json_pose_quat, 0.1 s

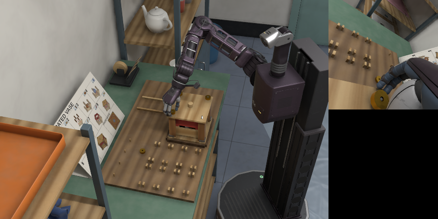R 485 -102 189, -1 -1 -100, 86 52 -1, 33, tips 13 17 104, 20 62 106, 5 62 105, -8 33 54, -17 32 49. Base. Camera 828 1266 1468, -16 -73 -67, -97 25 -4
{"arm": {"position": [0.485, -0.102, 0.189], "rotation": [0.001, 0.491, 0.871, -0.007], "gripper": 0.033, "thumb": [0.013, 0.017, 0.104], "index": [0.020, 0.062, 0.106], "middle": [0.005, 0.062, 0.105], "ring": [-0.008, 0.033, 0.054], "little": [-0.017, 0.032, 0.049]}, "base": [0.000, 0.000, 0.000]}

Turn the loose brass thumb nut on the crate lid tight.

{"arm": {"position": [0.486, -0.103, 0.189], "rotation": [0.000, 0.314, 0.949, -0.001], "ring": [-0.008, 0.033, 0.055]}}
